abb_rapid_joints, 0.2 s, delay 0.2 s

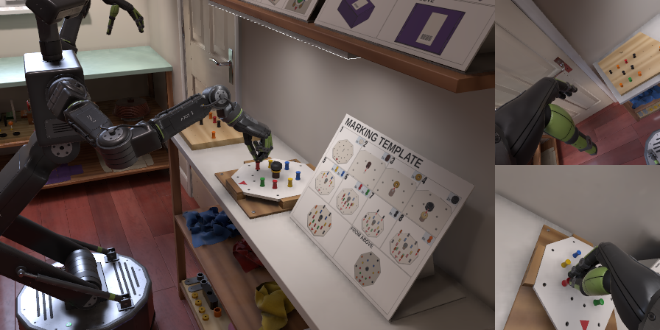R joints 55 75 -39 93 62 -71 29, 524 -500 79, 7 -3 -100, 96 -27 8, 0, tips 15 41 125, 24 52 126, 6 53 125, -10 40 66, -21 39 60. L joints 147 50 -79 118 114 -106 73, 287 174 343, 0 0 -100, -100 0 0, 96, tips 15 12 123, 21 -106 124, 4 -106 125, -13 -107 122, -28 -104 102. Torso joints 325. Base. Camera -25 -1737 685, 35 84 -42, 92 -38 0
T_ROB_R: MoveAbsJ [55.5,74.9,-39.4,92.9,61.8,-70.9,28.9], vmax, fine, tool0;
T_ROB_R: g_MoveTo 0.0;
T_ROB_R: Set_thumb [15.2,40.9,124.8];
T_ROB_R: Set_index [24.0,51.9,126.2];
T_ROB_R: Set_middle [6.4,52.7,125.5];
T_ROB_R: Set_ring [-9.7,40.0,66.0];
T_ROB_R: Set_little [-20.9,38.8,59.8];
T_ROB_L: MoveAbsJ [146.6,50.5,-78.9,118.5,114.3,-106.3,72.7], vmax, fine, tool0;
T_ROB_L: g_MoveTo 96.0;
T_ROB_L: Set_thumb [15.0,12.0,123.1];
T_ROB_L: Set_index [21.1,-105.6,124.2];
T_ROB_L: Set_middle [4.0,-106.2,125.3];
T_ROB_L: Set_ring [-12.6,-106.9,121.5];
T_ROB_L: Set_little [-28.1,-104.4,102.2];
Set_torso [325.4];
Set_base [0.0,0.0,0.0];

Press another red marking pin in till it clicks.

T_ROB_R: MoveAbsJ [54.2,75.2,-39.6,93.1,61.6,-69.5,29.4], vmax, fine, tool0;
T_ROB_R: Set_thumb [15.2,46.1,123.0];
T_ROB_R: Set_index [22.8,48.5,125.1];
T_ROB_R: Set_middle [6.4,50.4,124.8];
T_ROB_R: Set_ring [-9.6,40.5,61.4];
T_ROB_R: Set_little [-21.1,39.9,56.2];
